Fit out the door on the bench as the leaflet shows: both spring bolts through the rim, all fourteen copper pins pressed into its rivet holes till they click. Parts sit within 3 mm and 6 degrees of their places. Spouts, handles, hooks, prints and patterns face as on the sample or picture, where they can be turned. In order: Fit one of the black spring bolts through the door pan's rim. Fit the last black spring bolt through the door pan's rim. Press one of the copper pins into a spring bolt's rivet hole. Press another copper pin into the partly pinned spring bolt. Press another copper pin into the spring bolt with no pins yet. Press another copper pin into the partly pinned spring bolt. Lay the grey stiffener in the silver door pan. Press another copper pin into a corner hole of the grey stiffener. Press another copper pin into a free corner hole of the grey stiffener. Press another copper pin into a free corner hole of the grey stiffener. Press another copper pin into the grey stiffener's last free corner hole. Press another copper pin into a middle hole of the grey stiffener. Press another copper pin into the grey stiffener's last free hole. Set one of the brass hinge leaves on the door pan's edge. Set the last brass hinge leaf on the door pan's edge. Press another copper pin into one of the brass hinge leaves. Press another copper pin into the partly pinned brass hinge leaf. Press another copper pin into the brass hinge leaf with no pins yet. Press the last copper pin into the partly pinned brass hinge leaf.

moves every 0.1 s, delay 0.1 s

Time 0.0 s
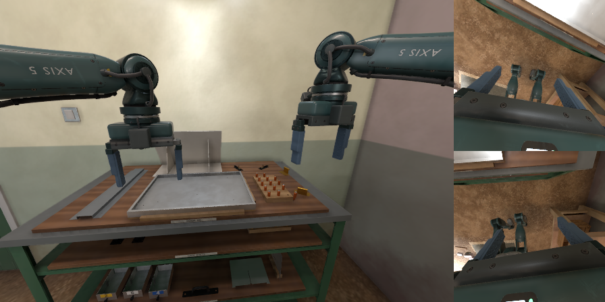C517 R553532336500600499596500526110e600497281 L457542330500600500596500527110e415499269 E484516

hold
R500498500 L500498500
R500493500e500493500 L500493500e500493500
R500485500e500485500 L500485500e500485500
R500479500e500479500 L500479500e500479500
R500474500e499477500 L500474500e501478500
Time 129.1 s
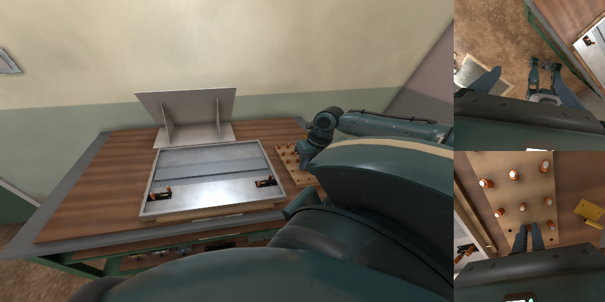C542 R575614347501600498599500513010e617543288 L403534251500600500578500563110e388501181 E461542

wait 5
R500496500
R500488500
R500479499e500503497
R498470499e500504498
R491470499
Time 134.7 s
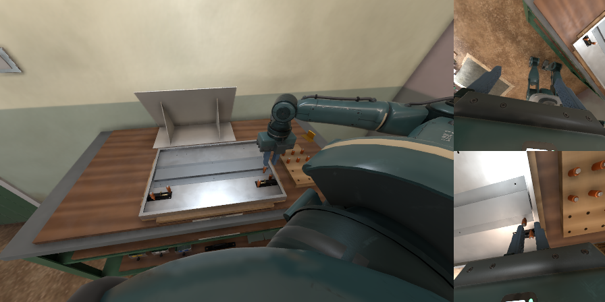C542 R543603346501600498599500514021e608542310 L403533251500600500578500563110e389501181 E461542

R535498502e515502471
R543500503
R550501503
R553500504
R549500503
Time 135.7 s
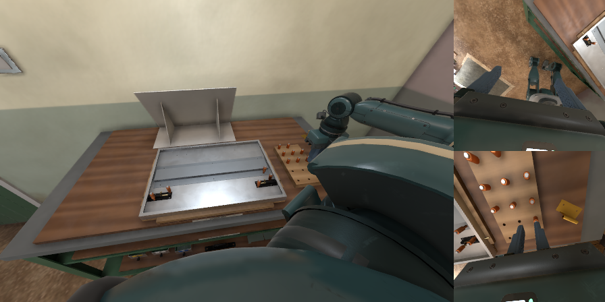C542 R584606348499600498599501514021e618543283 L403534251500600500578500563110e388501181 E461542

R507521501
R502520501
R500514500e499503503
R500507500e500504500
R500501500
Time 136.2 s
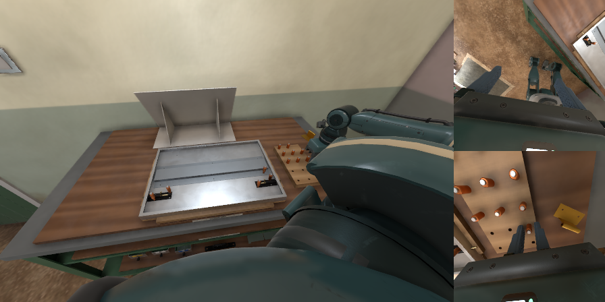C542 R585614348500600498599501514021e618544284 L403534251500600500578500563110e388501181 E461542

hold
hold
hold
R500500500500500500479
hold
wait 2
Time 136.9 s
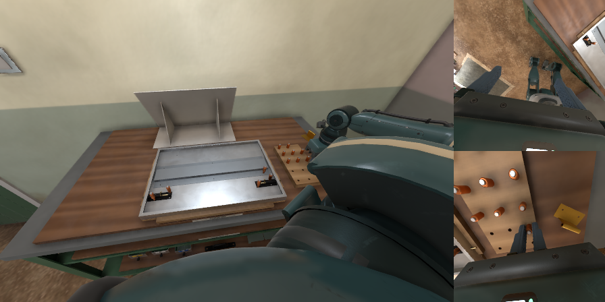C542 R585613348500600498599500514011e618544284 L403534251500600500578500563110e388501181 E461542

hold
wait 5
R500496500
R500488500
R499478500
R497470499
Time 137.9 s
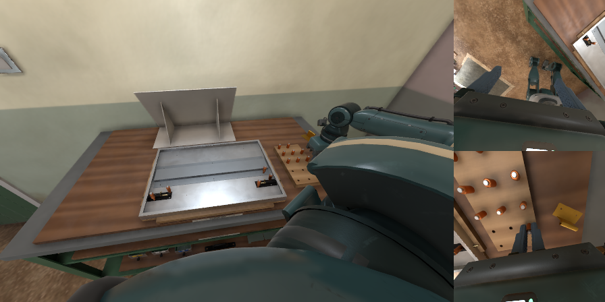C542 R585608349500600498599500514010e618543283 L403534251500600500578500563110e388501181 E461542

R489471499
R477479500
R465488501e496503519
R456495502
R449499502
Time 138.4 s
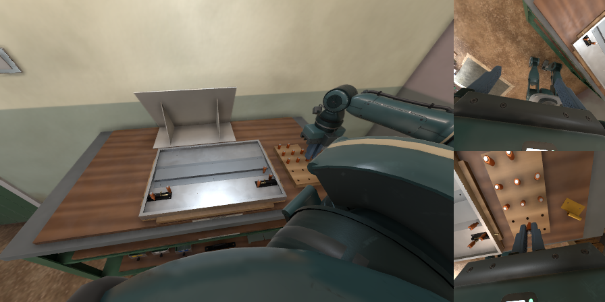C542 R571599349500600498599500514010e616543290 L403534251500600500578500563110e388501181 E461542

R446501501
R444501501
R444500502
R445500502
R444500501
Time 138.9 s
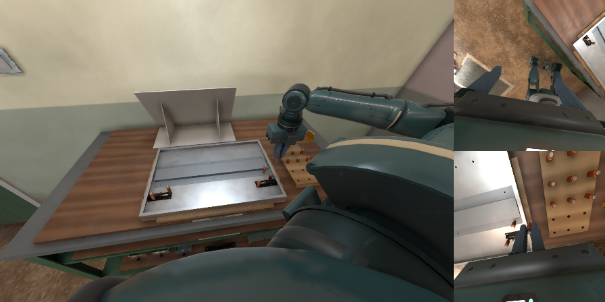C542 R542599350501600498599499514010e606542313 L403534251500600500578500563110e388501181 E461542

R445500501
R445500501
R444500501
R444500501e455497535 Le500500500
R445500501
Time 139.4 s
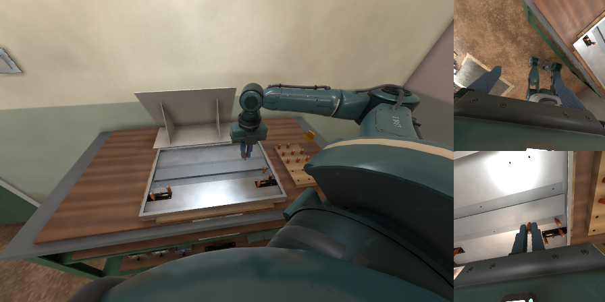C542 R509599351502600498599499514010e585542335 L403534251500600500578500563110e388501181 E461542

R445499501
R445500501
R445500501
R445500501
R445499501e447498510
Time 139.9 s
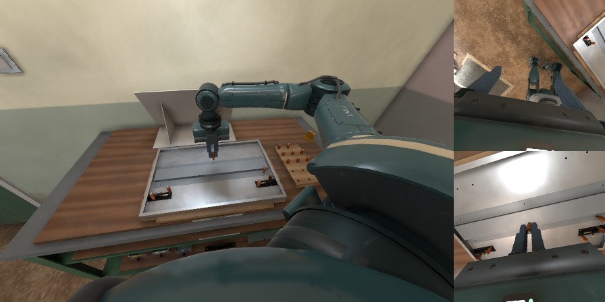C542 R483599352502600498599498514010e557542347 L403534251500600500578500563110e388501181 E461542

R445500501e448497505
R445500502e446499502
R446500502e447501498
R447499502e448500494
R453501502e453501491
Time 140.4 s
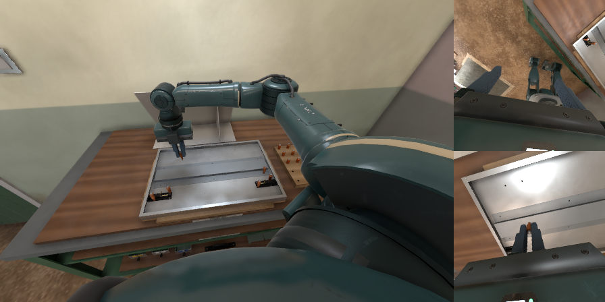C542 R454600352502600498599498514010e527542347 L403534251500600500578500563110e388501181 E461542

R462502502e462501490
R471506502
R478512501
R486519501
R494522501
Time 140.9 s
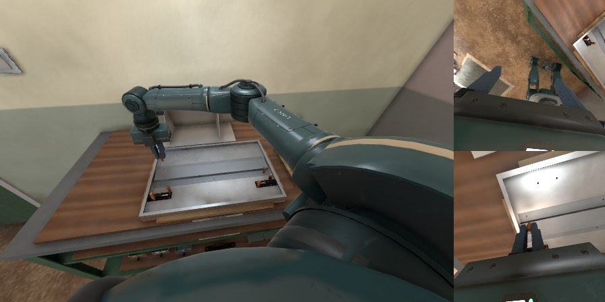C542 R439605353502600499599499514010e512544342 L403534251500600500578500563110e388501181 E461542

R499517501
R500508500
R500502500
hold
hold
hold
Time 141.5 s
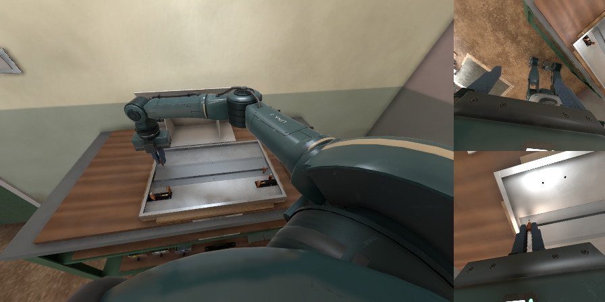C542 R438609353501600499599499514010e511546342 L403534251500600500578500563110e388501181 E461542

R500504500
R500508500
R500511500
R501512500500500499500
R502513499
R503515499499500498500
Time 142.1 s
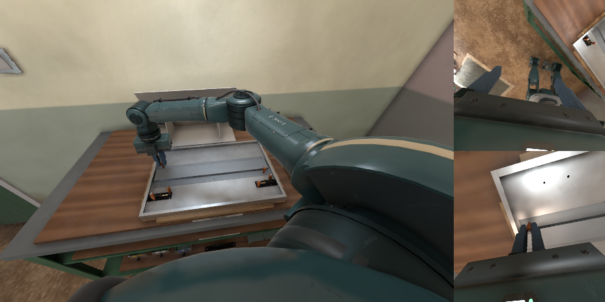C542 R438613353501600499599499514010e511549342 L403534251500600500578500563110e388501181 E461542

R504513499
R503512499
R502507500500500499500
R501502500
R500501501500500500500
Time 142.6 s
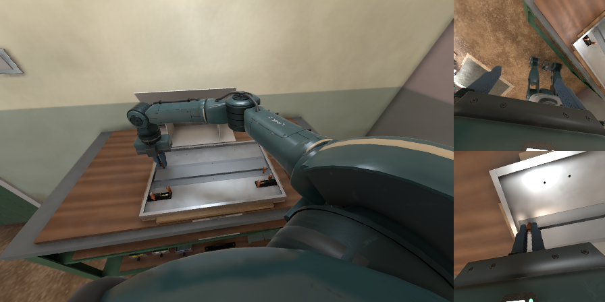C542 R438613353501600499599499514010e511549342 L403534251500600500578500563110e388501181 E461542

hold
hold
hold
hold
R500501501500500500511
hold
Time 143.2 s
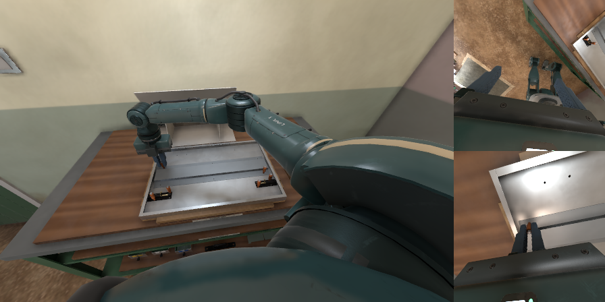C542 R438613353501600499599499514011e511549342 L403534251500600500578500563110e388501181 E461542

hold
hold
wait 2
R500499500
R500497500
R501490500
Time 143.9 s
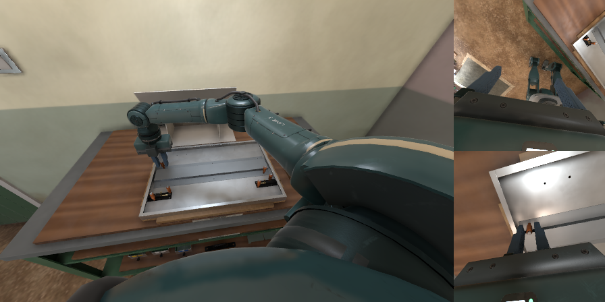C542 R438613353501600499599499514021e511549342 L403534251500600500578500563110e388501181 E461542

R501481499e502487502
R507478500
R517481501
R527489501
R532495501
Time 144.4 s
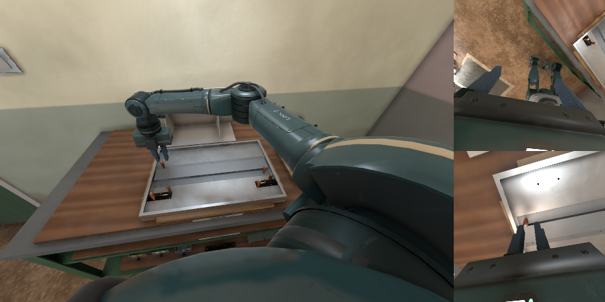C542 R443604353501600499599499514021e519543345 L403533251500600500578500563110e388501181 E461542

R538498501
R547499502
R553500503
R556501503e555497502
R556501502e554495498
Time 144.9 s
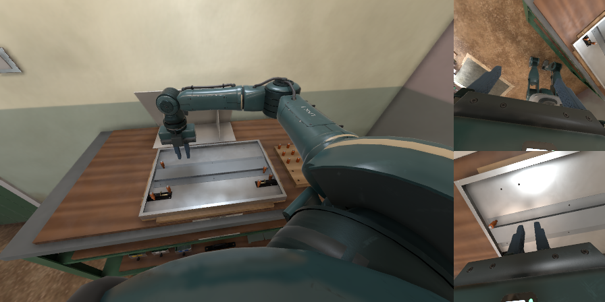C542 R467603354501600499599499514021e544543348 L403533251500600500578500563110e388501181 E461542

R556500502
R556500502
R556501503
R556501503
R556500502
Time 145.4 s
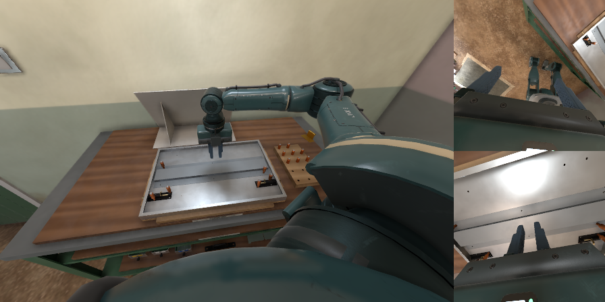C542 R497604355501600499599499514021e573543341 L403534251500600500578500563110e388501181 E461542

R555500502
R555500502
R556500502
R556500502
R556500503
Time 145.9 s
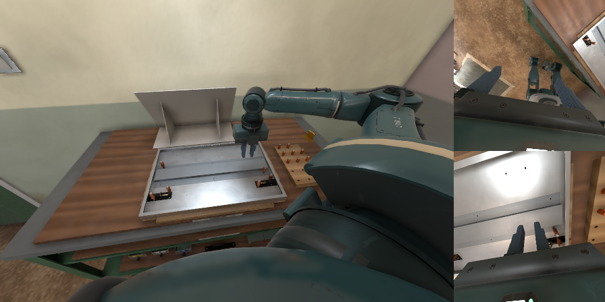C542 R527603356500600498599500514021e597542324 L403534251500600500578500563110e388501181 E461542

R556500503
R552500502
R545500501e520501470
R538502502e515503475
R532504502e511502480
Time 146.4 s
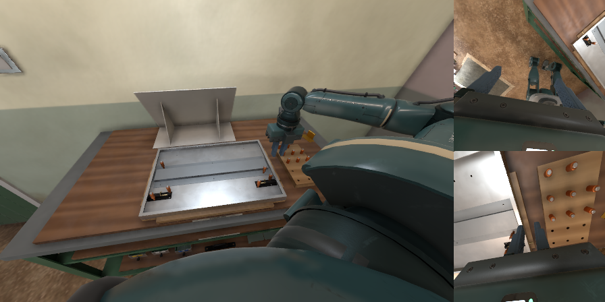C542 R554603356500600498599500514021e610542307 L403533251500600500578500563110e388501181 E461542

R525509501
R516517501
R508521501
R502521500
R500515500
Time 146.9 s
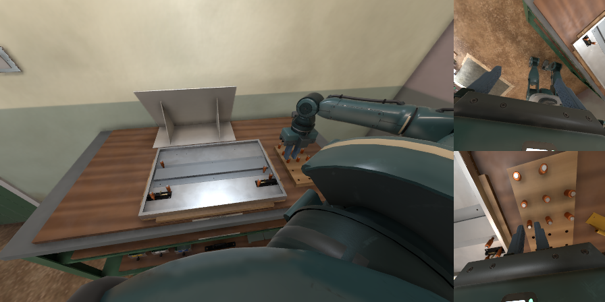C542 R563610357500600498599500514021e612541303 L403533251500600500578500563110e389501181 E461542

R500507500
hold
hold
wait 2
R500500500500500500479
hold
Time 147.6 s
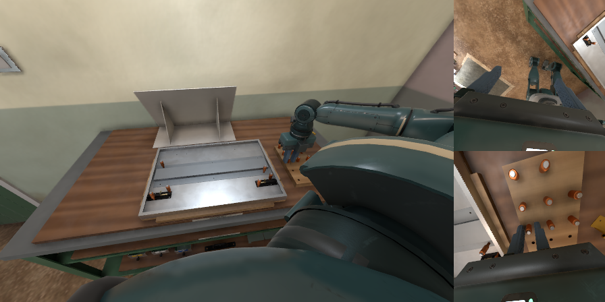C542 R563613357500600498599500514017e612541303 L403533251500600500578500563110e389501181 E461542

hold
hold
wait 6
R500496500
R500487500
R499477500
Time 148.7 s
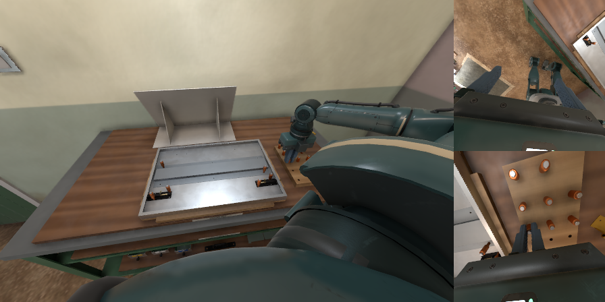C542 R563612357500600498599500514010e612541303 L403533251500600500578500563110e389501181 E461542

R497469499
R489471497
R477479495
R465489493
R456496491
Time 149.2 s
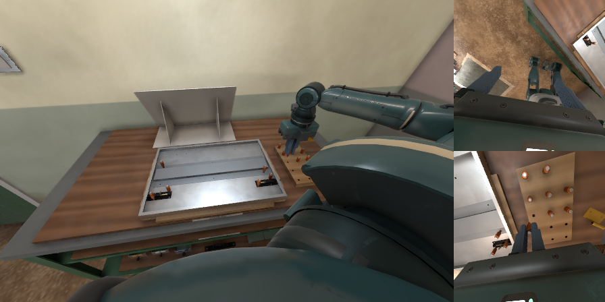C542 R556598355501600498599500514010e610541307 L403533251500600500578500563110e388501181 E461542

R450500490
R447501490
R445500489
R445500489e467500537
R445500489e463497536 Le500497499
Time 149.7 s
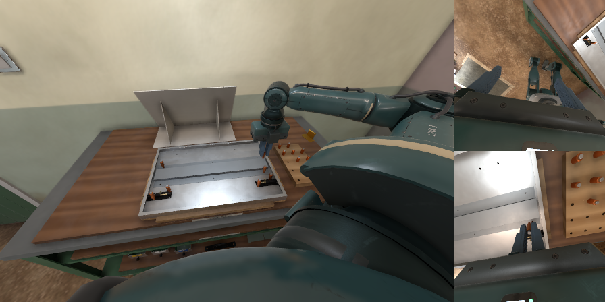C542 R529598350502600498599499514010e596542325 L403533251500600500578500563110e388500181 E461542

R445501489e459497534
R446500489e455498531
R446500488
R445500489
R445500489
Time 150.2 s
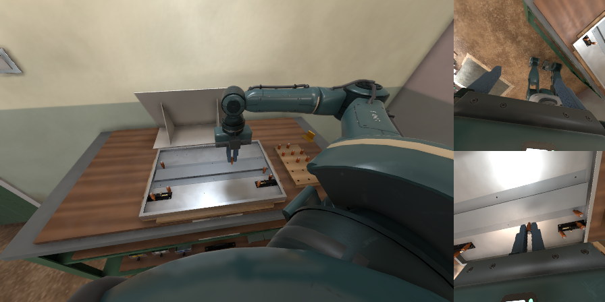C542 R500599344502600498599498514010e571542342 L403534251500600500578500563110e388501181 E461542

R446500489
R446499489e447499513
R446499489e446496507
R446500489
R446500488
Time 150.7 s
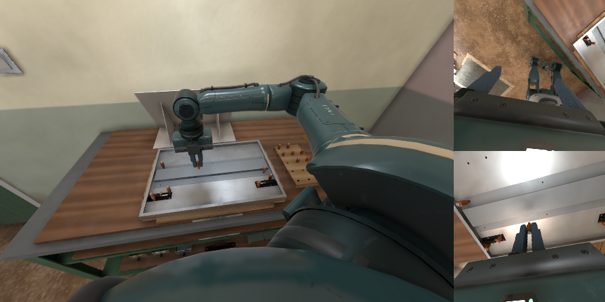C542 R471599339502600499599498514010e541541348 L403534251500600500578500563110e389501181 E461542

R447500489
R453501490
R462501492
R471505494
R478512496
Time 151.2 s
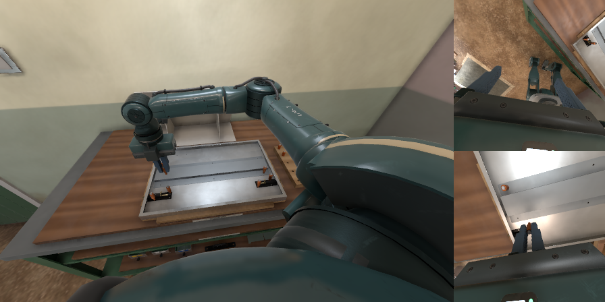C542 R446600334502600499599498514010e518543345 L403534251500600500578500563110e389501181 E461542

R485519498
R493522500
R499518500500501500500e498506499
hold
hold
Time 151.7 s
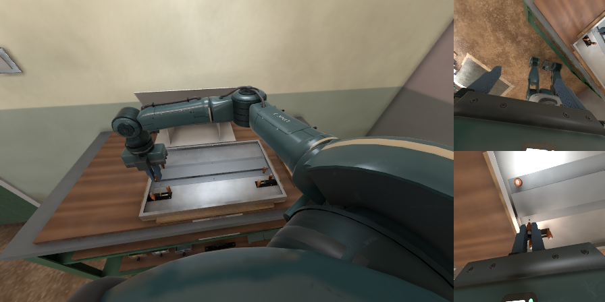C542 R441609333502600499599498513010e514546343 L403534251500600500578500563110e389501181 E461542

hold
hold
hold
R500504500
R500508501
R501512500
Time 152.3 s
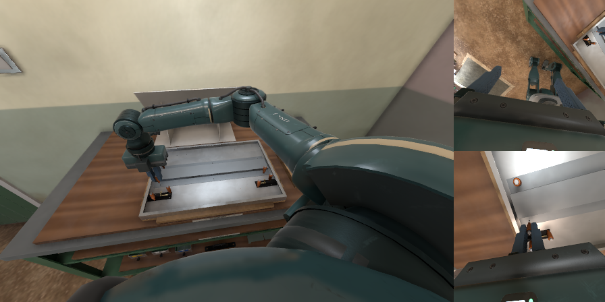C542 R441610333502600499599498513010e514547343 L403534251500600500578500563110e389501181 E461542

R501512500
R502512499500500499500
R503514499
R503513499499500498500
R503511500
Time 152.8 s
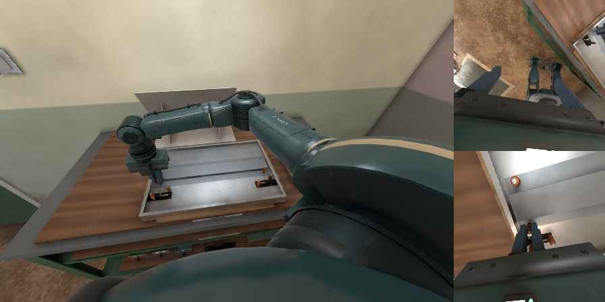C542 R441613333502600499599498513010e514549343 L403534251500600500578500563110e388501181 E461542

R502506500499500499500
R501502501500500500500
R500501501
hold
hold
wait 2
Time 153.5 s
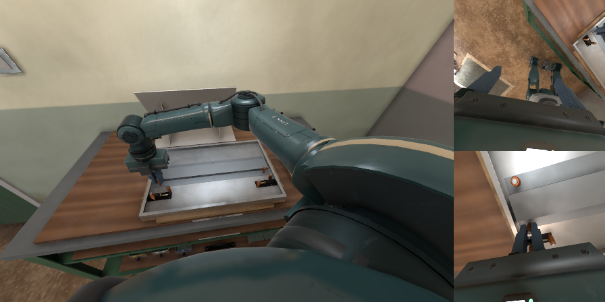C542 R441613333502600499599498514010e514549343 L403534251500600500578500563110e389501181 E461542

R500501501500500500511
hold
hold
hold
R500499499
hold
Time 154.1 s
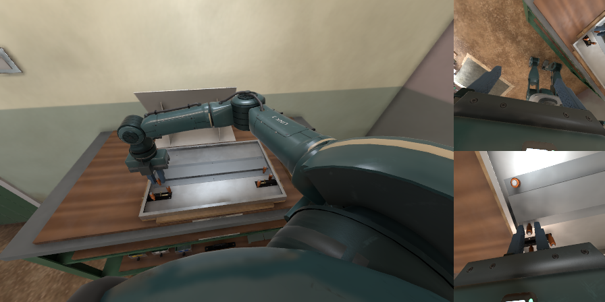C542 R441614333502600499599498513021e514549343 L403534251500600500578500563110e389501181 E461542

R500499500
R500498500
R501491500
R501481500
R507477501
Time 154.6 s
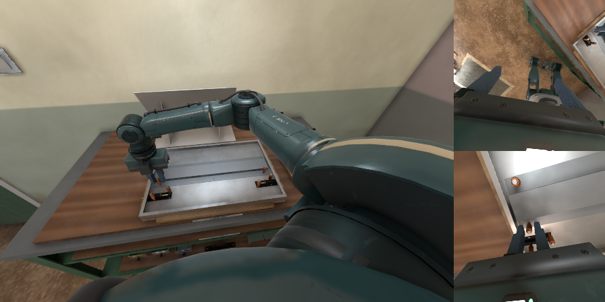C542 R442611333502600499599498514021e515547343 L403534251500600500578500563110e389501181 E461542

R516481503e515486506
R525489505e525490508
R530495506
R537499508
R545500510
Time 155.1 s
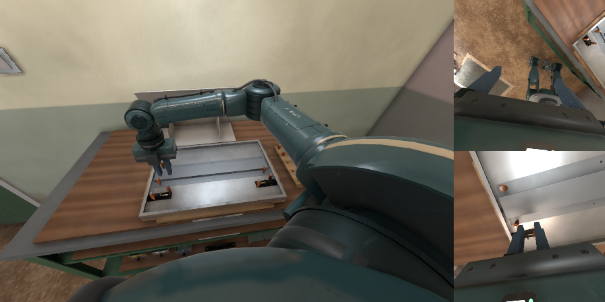C542 R453604335502600499599499514021e528543347 L403534251500600500578500563110e389501181 E461542

R552500511
R554501510
R554501510e554496497
R554501511
R553500511500500500500
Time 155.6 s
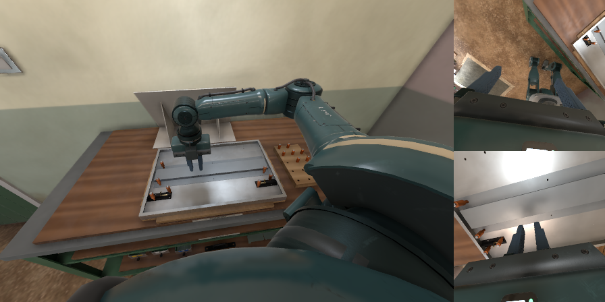C542 R481603340501600499599499514021e558543346 L403533251500600500578500563110e389501181 E461542

R554500511
R554500511
R554500511
R554500511
R554500511
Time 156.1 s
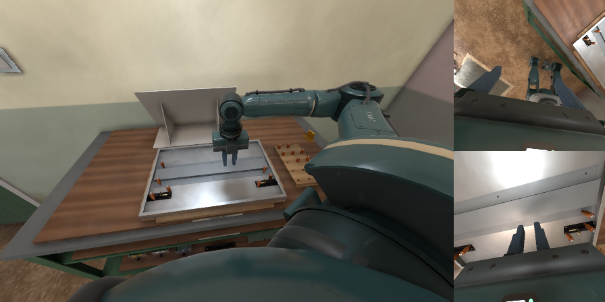C542 R509603346500600498599500514021e586543334 L403533251500600500578500563110e389501181 E461542

R555500512
R555500511
R554500511
R554500511
R554500511500500499500
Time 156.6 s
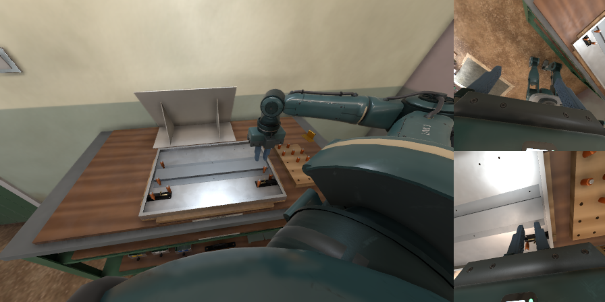C542 R538603352500600498599500514021e605542315 L403533251500600500578500563110e389501181 E461542

R554500511e520500467 Le499500500
R550501510e516502471
R543501509e512501477
R537502507e508500482
R531503506
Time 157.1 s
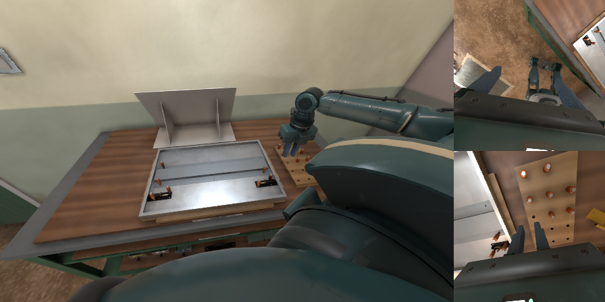C542 R564604357500600498599500514021e613542300 L403534251500600500578500563110e388501181 E461542

R523509505
R515517503
R507521502
R503520501
R500515500
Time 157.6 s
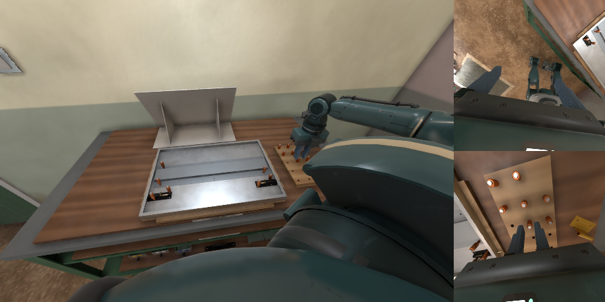C542 R573611358500600498599500514021e614541298 L403534251500600500578500563110e388501181 E461542

hold
hold
hold
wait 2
R500500500500500500479
hold
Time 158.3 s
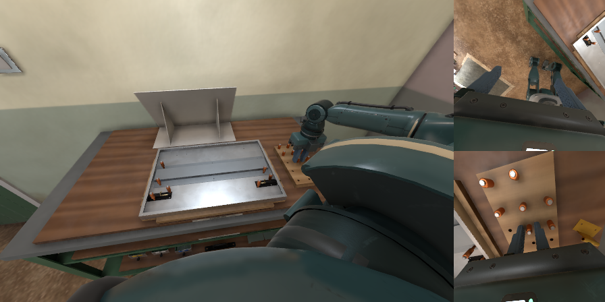C542 R573614358500600498599500514021e614541299 L403534251500600500578500563110e388501181 E461542

hold
hold
hold
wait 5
R500496500
R500488500
